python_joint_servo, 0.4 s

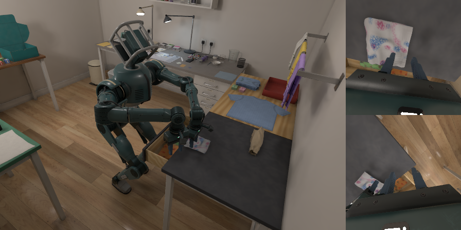R joints 114 47 -110 85 -73 88 64, 519 -281 905, 2 3 -100, -49 -87 -3, 44. L joints 95 -13 -101 45 99 -88 56, 532 -82 811, 2 7 -100, 0 -100 -7, 44. Torso joints 246. Base. Camera 826 -914 1592, -39 73 -57, 86 51 6
right.servo_j([1.992, 0.821, -1.912, 1.476, -1.272, 1.543, 1.115])
right.gripper.move(0.044)
left.servo_j([1.651, -0.223, -1.759, 0.777, 1.719, -1.537, 0.983])
left.gripper.move(0.044)
torso.move(0.246)
base.move(0.000, 0.000, 0.000)

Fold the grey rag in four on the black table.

right.servo_j([2.042, 0.887, -1.922, 1.549, -1.280, 1.589, 1.232])
left.servo_j([1.636, -0.231, -1.750, 0.721, 1.723, -1.535, 0.929])
